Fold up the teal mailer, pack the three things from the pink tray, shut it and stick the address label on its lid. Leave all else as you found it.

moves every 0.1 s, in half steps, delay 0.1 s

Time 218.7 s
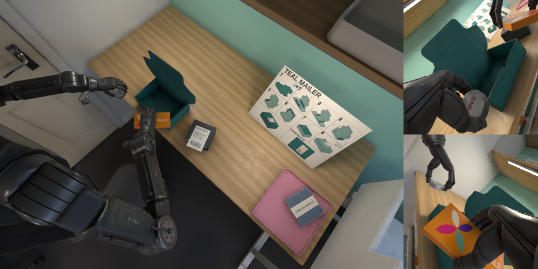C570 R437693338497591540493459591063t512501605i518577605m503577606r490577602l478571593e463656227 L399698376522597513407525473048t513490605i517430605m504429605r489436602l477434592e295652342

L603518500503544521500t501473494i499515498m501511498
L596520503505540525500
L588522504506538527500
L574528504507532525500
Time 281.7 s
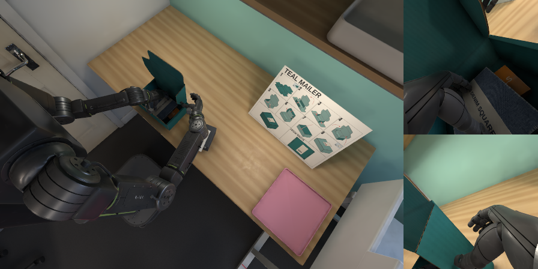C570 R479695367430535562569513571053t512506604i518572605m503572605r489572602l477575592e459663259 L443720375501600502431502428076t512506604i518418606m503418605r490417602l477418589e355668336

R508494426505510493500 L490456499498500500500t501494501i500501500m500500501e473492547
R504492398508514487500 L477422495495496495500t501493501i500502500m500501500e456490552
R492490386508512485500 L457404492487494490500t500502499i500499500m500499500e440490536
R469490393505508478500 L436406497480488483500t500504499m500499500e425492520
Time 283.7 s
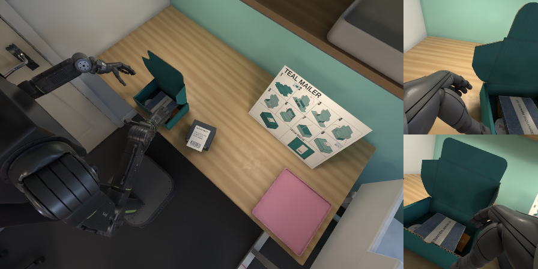C570 R444698347486592537563480575075t512496604i518583605m503583605r489583602l476583588e419666240 L405696397561569462463483409069t513501605i518420606m503420605r490419602l477422591e312657343

R485530595471494474500e552512618 L543524567515510480500t500489500i500511500m500512500r500511500l499509499
R499542591470498482500e564504620 L560532591518512472500t500489500i500511500m500510500r500511500
R508556584467500489500e570494623 L563534600512508469500t500496500i500504500m500505500r500505500l499499499
R516570575466500495500e572484619 L562530593500498470500t500497500i500505500m500504500r500505500l499500500
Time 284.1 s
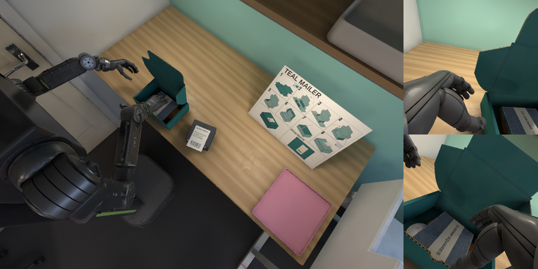C570 R441703363500598520558483580075t512496604i518583605m503583605r489583602l476583588e426669260 L411699406567565463458492410041t513487605i518434606m503435605r490433603l477436592e318658350

R518574559470500500500e570478607 L558522579488490470500m500501500l500501500
R517564537479500503500e560478575 L552516562478482471500t500494499i500506499m500502499
R512550516e546484545 L546514545471480474500t500498500i500501500m500501500
R506540503e527490522 L538514530473480478500
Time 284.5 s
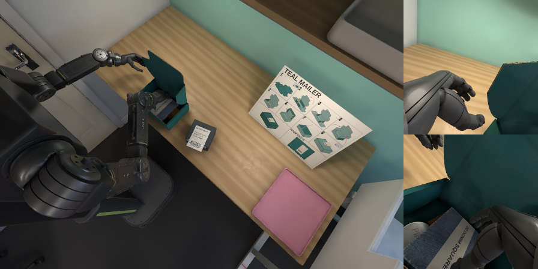C570 R443715374502600503558497581075t512496604i518583605m503583605r489583602l476583588e437666278 L421703421578550463459495409033t513484605i518439606m503438605r490438603l477437592e334660358

R502534498 L533514511478484483500i500498500m500499500r500499500l500499500
R502524498 L530512486
R500516498 L527508465t500502500i500497500m500497500r500497500l500497500
R501514496500500500500 L511506453498502500500
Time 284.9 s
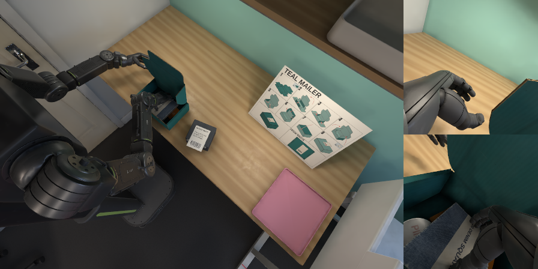C570 R444720375501600502558498581075t512495604i518583605m503582605r489583602l476583588e441665280 L427705424586536464467487407032t513483605i518439605m503438605r490438603l477436592e344661359

Rm501501501 L492502454500508500500t500503500i500497500m500497500r500497500l500497500
Rt501502501m501502501 L489500460500514500500t501507500i500497500m500497500r500497500l500497500
L495498465500516500500t502508500i500498500m500499500r500499500l500499500
Rt502503501m502503501 L503498466500516500500t503514500i500495500m500496500r500496500l500497500
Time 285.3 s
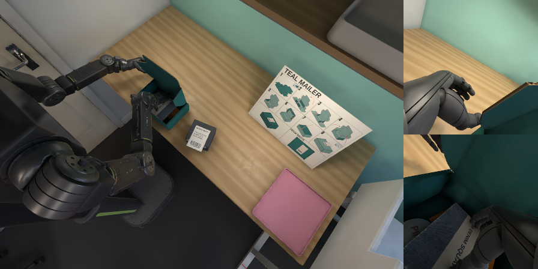C570 R444720375501600502558498581076t511494604i518583605m503581605r489583602l476583588e441665281 L427705417585535462464486408033t510481604i518435605m503435605r490435602l477433592e341662355

Rt502504501m502504501 L509494467500516500500t504512501i500499500m500499500r500499500l500499500
R499514494t502504501 L515492466500518500500t504518500i500494500m500494500r500494500l500496500
L521488463500520500500t504514500i500499500m500498500r500498500l500498500
Rt502504501m501505501 L534480458500522500500t504518499i500495500m500495500r500495500l500496500
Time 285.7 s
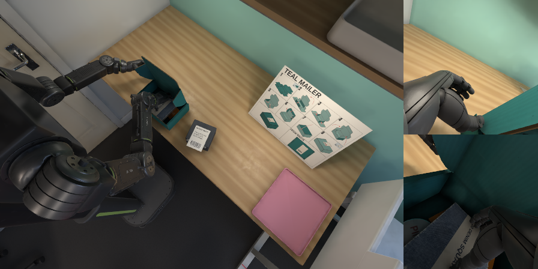C570 R444720375501600502558498581076t512494604i518583605m503581605r489583602l476583588e441665281 L427705412582536454456487411042t512487604i518432606m503432605r490432603l477430592e341662355

Rt502505501 L544472458500522500500t503512500i500500499m500499500r500500499l500499500
L547466464500518500500i500500499
Rt503505501 L544466472t501499500i500503500m500504500r500503500l500503500
Rm501504501 L539470481500506500500t500491500i500503500r500503500
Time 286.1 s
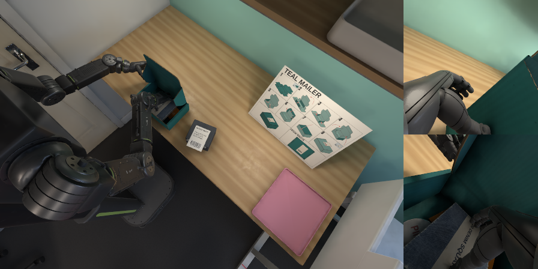C570 R444720375501600502558498581076t512495604i518583605m503583605r489583602l476583588e441665281 L433701406576536445446487417060t513502604i518430605m503429605r490429602l477428592e342662356

L530478488t500486500i500505500m500505500r500505500l500505500
Rt503505501 L523484493t500496501i500501500m500501500r500504500
L519490497t501493501i500505500m500503500r500507500l500507500
L514492498t502494500
